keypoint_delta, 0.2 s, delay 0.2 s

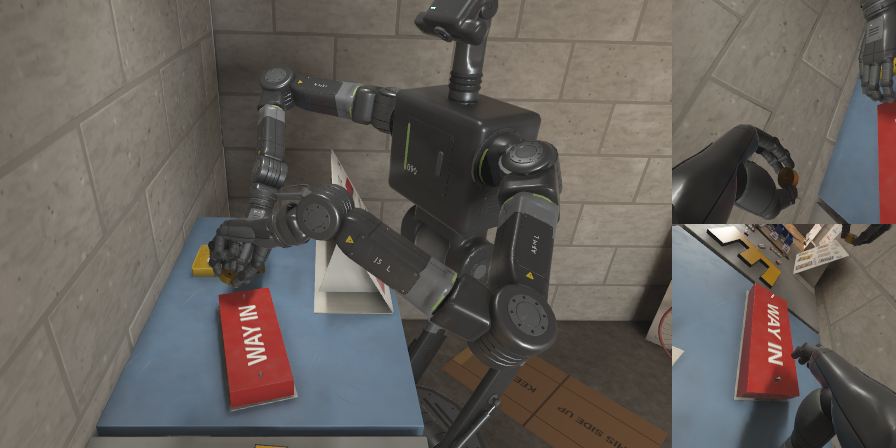R -172 647 955, -10 99 -1, -20 -3 -98, 96, tips 15 -31 112, 21 124 112, 4 125 113, -13 125 110, -29 119 90. L -165 467 663, -44 89 -11, 78 31 -55, 18, tips 13 -29 124, 24 -61 125, 6 -63 125, -10 -43 56, -22 -42 51. Base. Camera 750, 1 49 87, 100 -3 0

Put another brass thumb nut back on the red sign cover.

R498515557452495498529501496t500500500i500500500m500500501r500500500l500501499 L500500500488495508511505491t503481494i498509497m500510495r500500500l501500501 B500500500
